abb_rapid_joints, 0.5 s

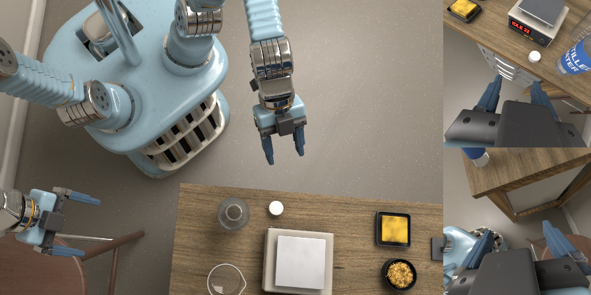R joints 27 -16 8 85 14 85 -57, 383 -345 96, 48 34 -81, 58 -81 0, 94. L joints -24 6 9 87 -25 57 10, 530 69 76, 61 -27 -74, -40 -91 0, 56. Torso joints 246. Camera 580 -146 998, -15 13 -98, 65 76 0
T_ROB_R: MoveAbsJ [26.7,-16.4,8.0,84.6,13.6,84.9,-57.3], vmax, fine, tool0;
T_ROB_R: g_MoveTo 94.0;
T_ROB_L: MoveAbsJ [-23.8,6.4,9.4,86.5,-24.9,56.6,10.1], vmax, fine, tool0;
T_ROB_L: g_MoveTo 56.0;
Set_torso [245.8];

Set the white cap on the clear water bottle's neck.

T_ROB_R: MoveAbsJ [21.4,-9.0,2.2,83.7,30.4,82.2,-73.1], vmax, fine, tool0;
T_ROB_L: MoveAbsJ [-19.0,7.1,10.8,95.7,-16.0,27.9,-3.1], vmax, fine, tool0;
